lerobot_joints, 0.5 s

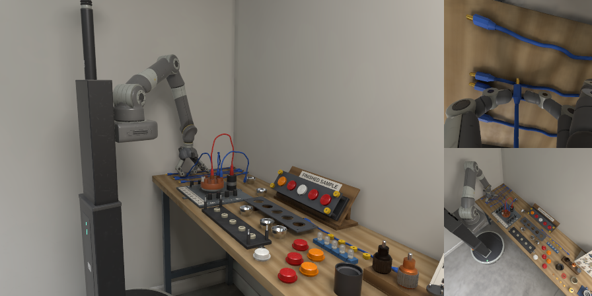R joints -34 60 -7 105 -145 -19 -174, 503 248 9, 0 5 -100, 100 -1 0, 21, tips 0 -23 158, 30 124 158, 0 21 160, -30 124 157. Torso joints 977. Base. Camera -526 -1517 558, 58 80 -18, 81 -59 1
{"j1.pos": -33.7, "j2.pos": 59.9, "j3.pos": -6.7, "j4.pos": 104.5, "j5.pos": -144.6, "j6.pos": -18.8, "j7.pos": -173.5, "grip.pos": 13, "thumb_x.pos": 0.0, "thumb_y.pos": -23.0, "thumb_z.pos": 157.6, "index_x.pos": 30.3, "index_y.pos": 123.8, "index_z.pos": 157.9, "middle_x.pos": 0.0, "middle_y.pos": 20.8, "middle_z.pos": 160.3, "ring_x.pos": -30.3, "ring_y.pos": 124.4, "ring_z.pos": 157.0, "t1.pos": 976.8, "forward.pos": 0.0, "left.pos": 0.0, "turn_left.pos": 0.0}

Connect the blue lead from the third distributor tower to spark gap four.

{"j1.pos": -33.4, "j2.pos": 60.3, "j3.pos": -6.4, "j4.pos": 104.3, "j5.pos": -145.1, "j6.pos": -18.4, "j7.pos": -173.4, "grip.pos": 0, "thumb_x.pos": 0.0, "thumb_y.pos": -16.4, "thumb_z.pos": 156.8, "index_x.pos": 30.3, "index_y.pos": 125.1, "index_z.pos": 157.3, "middle_x.pos": 0.0, "middle_y.pos": 11.4, "middle_z.pos": 158.5, "ring_x.pos": -30.3, "ring_y.pos": 124.3, "ring_z.pos": 157.0, "t1.pos": 976.9, "forward.pos": 0.0, "left.pos": 0.0, "turn_left.pos": 0.0}
